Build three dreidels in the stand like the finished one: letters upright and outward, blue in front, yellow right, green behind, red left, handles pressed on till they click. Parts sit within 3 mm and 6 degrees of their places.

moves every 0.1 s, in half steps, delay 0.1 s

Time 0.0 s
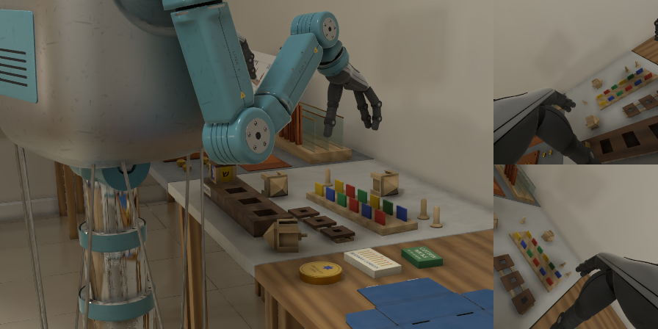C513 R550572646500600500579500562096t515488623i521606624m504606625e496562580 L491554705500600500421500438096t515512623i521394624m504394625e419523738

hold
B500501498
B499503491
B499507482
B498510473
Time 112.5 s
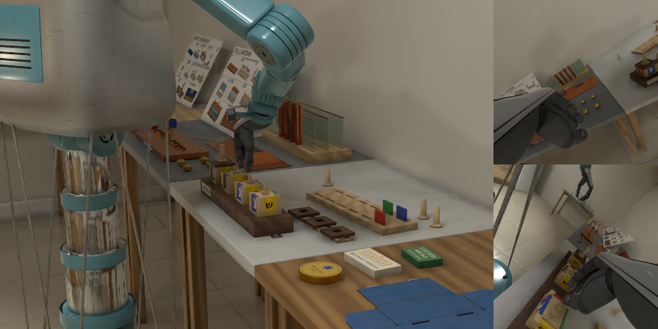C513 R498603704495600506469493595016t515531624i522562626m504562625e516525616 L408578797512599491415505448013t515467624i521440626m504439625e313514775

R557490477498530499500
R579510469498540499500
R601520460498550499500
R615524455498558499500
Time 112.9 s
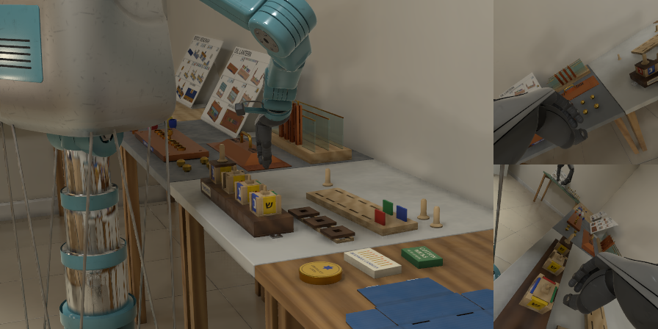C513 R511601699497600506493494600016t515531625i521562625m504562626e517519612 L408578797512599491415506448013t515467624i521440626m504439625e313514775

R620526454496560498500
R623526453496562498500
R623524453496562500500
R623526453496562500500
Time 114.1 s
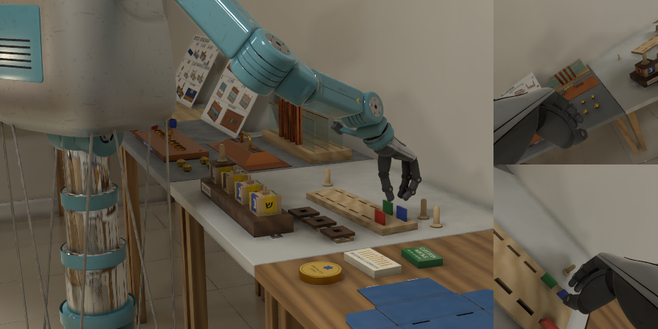C513 R579615673500600501589500545016t515531625i521562625m504562626e508536618 L408578797512599491415505448013t515467624i521440626m504439625e313514775

R505512498
R500506500
hold
hold
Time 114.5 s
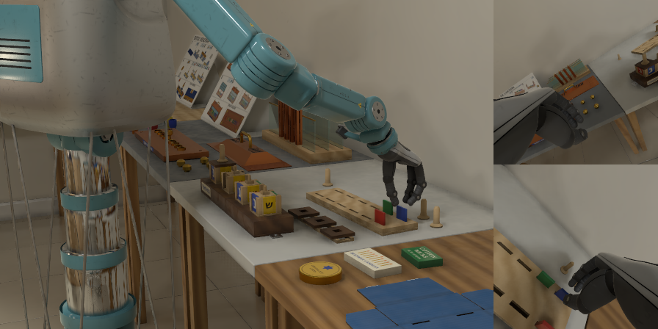C513 R581617672500600500591500542016t515531625i521562625m504562626e508538620 L408578797512599491415505448013t515467624i521440626m504439625e313514775

hold
R502512501t500506500i500496500m500495500
R502524501
R499526502t500506500i500495500m500494500
R497522501500502500500t500505500i500495500m500494500
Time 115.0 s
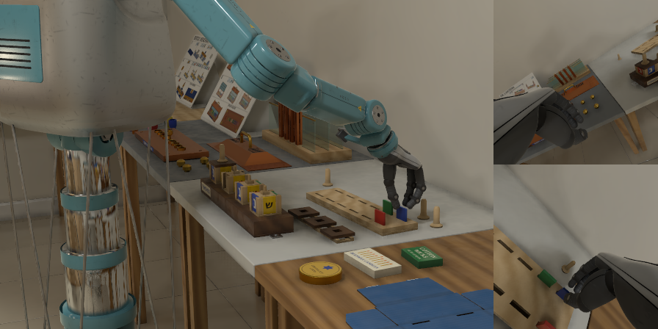C513 R581620672500600500591500542009t516535625i521559625m504559626e508540622 L408578797512599491415505448013t515467624i521440626m504439625e313514775

R500512500t500505500i500495500m500494500
Rt500503500i500495500m500497500
Ri500498500m500498499
Rt500507497i500497498m500497498
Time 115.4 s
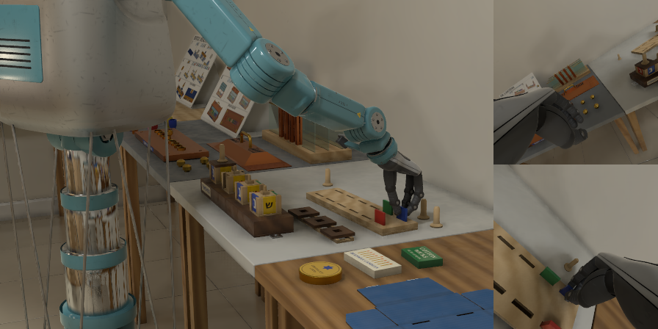C513 R581623672500600500591500542002t516538625i521555626m504554626e508541624 L408578797512599491415505448013t515467624i521440626m504439625e313514775

Rt501512496i500495498m500496498
R500500500t501514495i499494497m500496498
R499490502t501513496
R498476504500496500500m500495498
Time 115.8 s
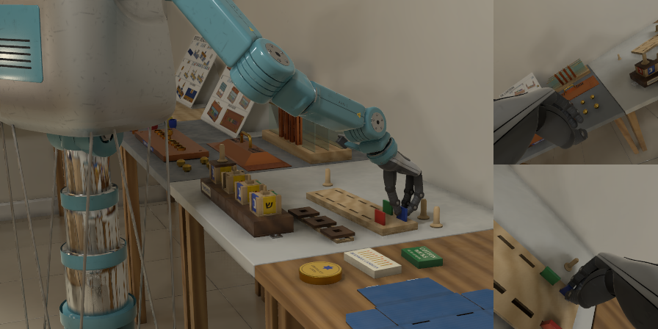C513 R581623672500600500591500542001t516539625i521555625m504554626e508541624 L408578797512599491415505448013t515467624i521440626m504439625e313514775

R492452512501484498500t501512496
R484428523501470498500
R467410542500446500500
R452402559500426500500
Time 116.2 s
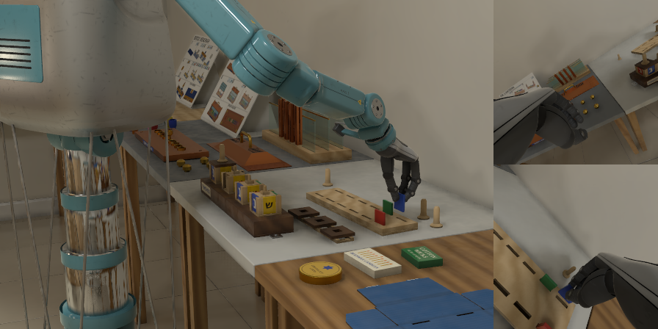C513 R579613675501600500586499551000t516539625i520555625m504554626e509535618 L408578797512599491415505448013t515467624i521440626m504439625e313514775

R441418567502414501500e556400486
R436438568501410503500e538438504
R429458569501406503500e521490520
R416476572502398501500
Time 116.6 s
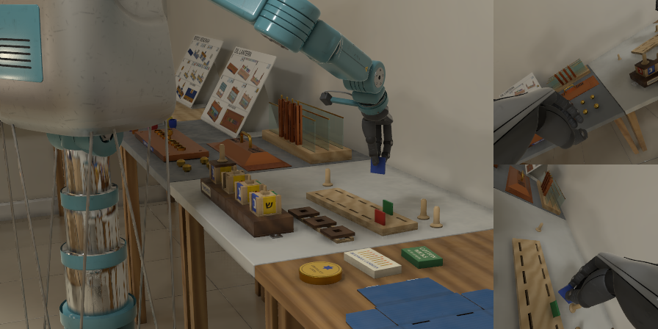C513 R568596688501600500544499590000t516539625i520555625m504554626e520517614 L408578797512599491415505448013t515467624i521440626m504439625e313514775

R403490572504390502500
R395496570504388502500
R384500564503390504500
R374502557503390504500
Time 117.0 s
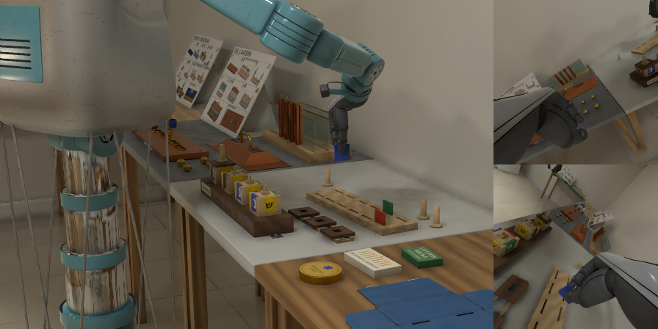C513 R548593702500600501470499595000t516539625i520555625m504554626e521525623 L408578797512599491415505448013t515467624i521440626m504439625e313514775

R364502550503390504500
R356502545501390503500
R350502542501390503500
R349504537501394503500
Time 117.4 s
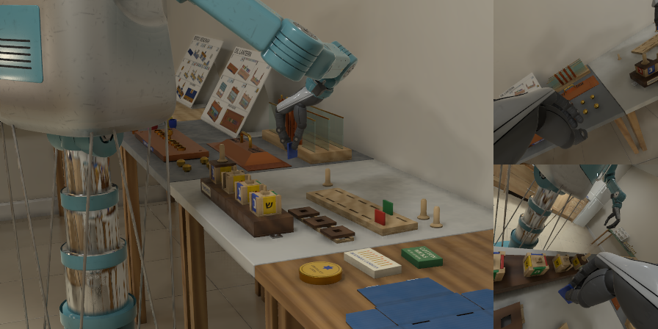C513 R520594712497600502411497546000t516539625i520555625m504554626e522534639 L408578797512599491415505448013t515467624i521440626m504439625e313514775

R363514531499406502500
R387528523499424502500
R422536516499448502500t500511496i500493497
R455534509500472500500
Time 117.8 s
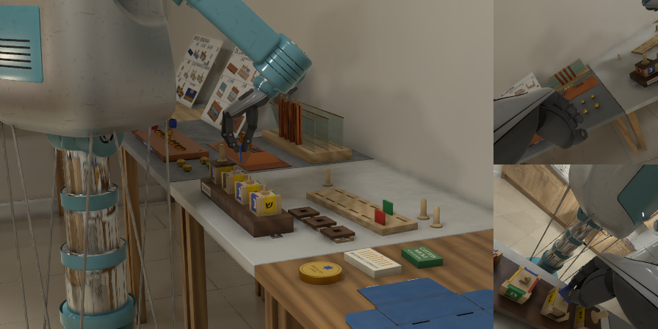C513 R492597719496600499402496480000t516539625i520555625m504554626e517542659 L408578797512599491415505448013t515467624i521440626m504439625e313514775

R480524503500488500500
hold
hold
R500500500
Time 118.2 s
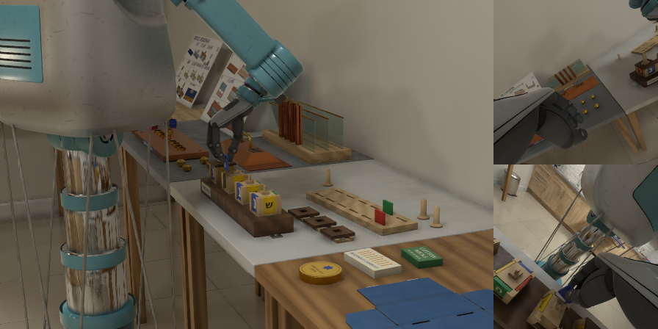C513 R486602720496600498406495466000t515539625i521555625m504554626e514545664 L408578797512599491415505448013t515467624i521440626m504439625e313514775

hold
R500500500502498501500
R503504499504490502500
R503506499505484503500
R503508499504486502500
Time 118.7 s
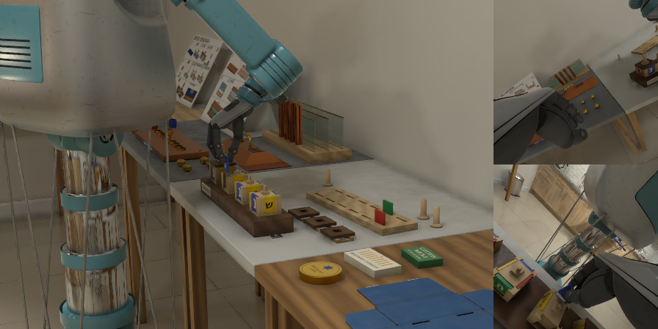C513 R486603720495600500408495462000t515539625i521555625m504554626e514545664 L408578797512599491415505448013t515467624i521440626m504439625e313514775

R500508500
R500508500
R500508500
R500508500
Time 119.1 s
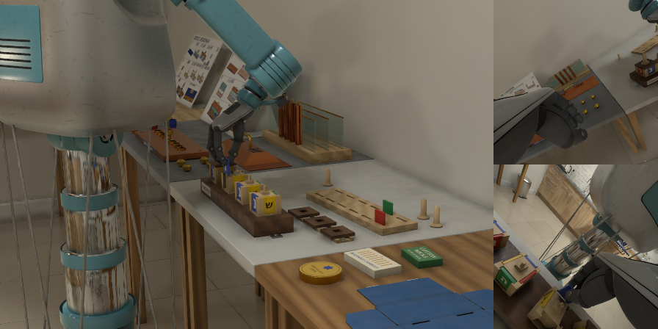C513 R486605720494600500409495458000t515539625i521555625m504554626e514545665 L408578797512599491415505448013t515467624i521440626m504439625e313514775

R500508500
R500508500
R500506500
R500504500
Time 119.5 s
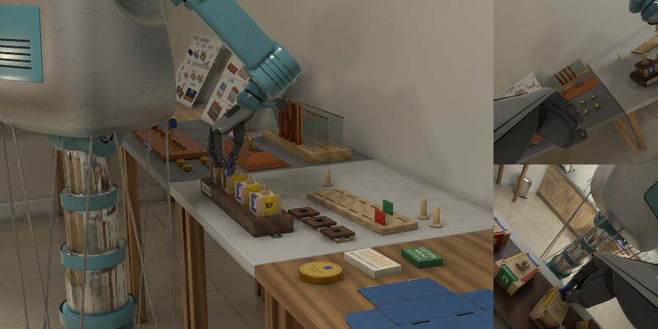C513 R487606720494600500409495458000t515539625i521555625m504554626e513545665 L408578797512599491415505448013t515467624i521440626m504439625e313514775

hold
hold
Rt499511496i500493498
R498500499500502500500t499505498i500497499m500498499
Rt500499500i499500500m500501500
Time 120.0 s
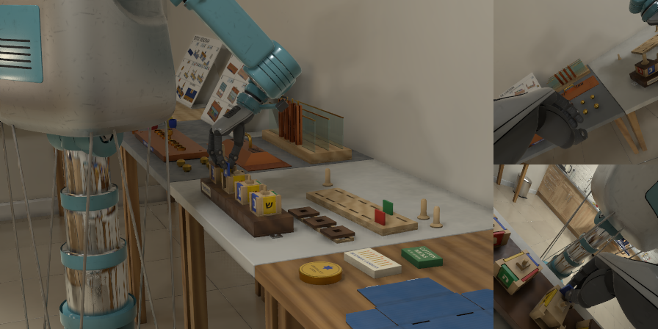C513 R487607720494600500409495458000t515539625i521555625m504554626e513545665 L408578797512599491415505448013t515467624i521440626m504439625e313514775

R500500500500502500500i500501500
R500500500t500499500i500502500m500502500
R498500499t500498500i500503500m500502500
R498498499t500497500i500504500m500503500
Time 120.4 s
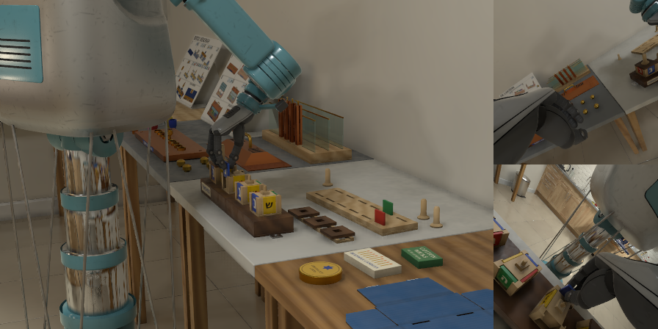C513 R486607720494600500409495459004t515537625i521557625m504555626e513546665 L408578797512599491415505448013t515467624i521440626m504439625e313514775

R498486499t500494500i500506500m500507500
R499472497500502500500i500504500m500506499
R510464494500514500500i500502500
R524468488500528500500m501501500
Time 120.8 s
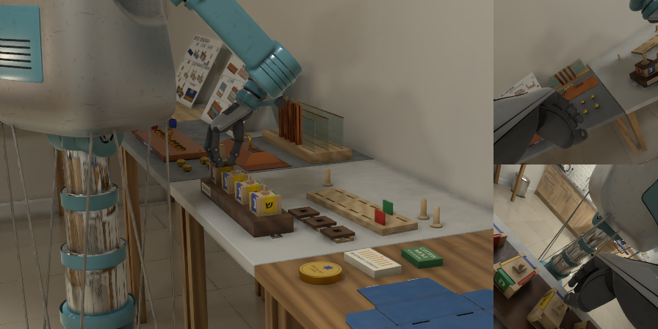C513 R486604719494600501409495460014t515533625i521562625m503561626e514545664 L408578797512599491415505448013t515467624i521440626m504439625e313514775

R544486480500546500500
R566504473498566499500
R583514466498584499500
R593518462501594498500
